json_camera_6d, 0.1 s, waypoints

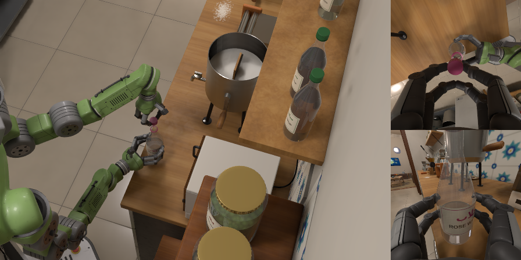R -161 55 2151, 73 -55 42, 68 64 -35, 59, tips 18 -37 146, 18 38 146, -18 39 146, -18 -37 146. L -171 -46 2014, -4 51 86, -68 62 -40, 22, tips 18 17 145, 18 -20 146, -18 -5 141, -18 5 141. Camera 1946, 4 -51 -86
{"right": {"position": [-0.161, 0.055, 2.151], "rotation": [0.073, -0.541, -0.838, 0.682, 0.640, -0.354], "gripper": 0.059, "thumb": [0.018, -0.037, 0.146], "index": [0.018, 0.038, 0.146], "middle": [-0.018, 0.039, 0.146], "ring": [-0.018, -0.037, 0.146]}, "left": {"position": [-0.171, -0.046, 2.014], "rotation": [0.733, 0.598, -0.324, -0.679, 0.616, -0.400], "gripper": 0.022, "thumb": [0.018, 0.017, 0.145], "index": [0.018, -0.020, 0.146], "middle": [-0.018, -0.005, 0.141], "ring": [-0.018, 0.005, 0.141]}}

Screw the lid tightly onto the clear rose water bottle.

{"right": {"position": [-0.161, 0.056, 2.151], "rotation": [0.069, -0.538, -0.840, 0.688, 0.635, -0.351], "gripper": 0.044, "thumb": [0.018, 0.001, 0.132], "index": [0.018, -0.014, 0.123], "middle": [-0.018, -0.014, 0.123], "ring": [-0.018, 0.014, 0.123]}, "left": {"position": [-0.171, -0.033, 2.025], "rotation": [0.734, 0.597, -0.324, -0.678, 0.617, -0.399], "gripper": 0.007, "thumb": [0.018, -0.014, 0.128], "index": [0.018, 0.028, 0.115], "middle": [-0.018, 0.024, 0.120], "ring": [-0.018, -0.024, 0.120]}}
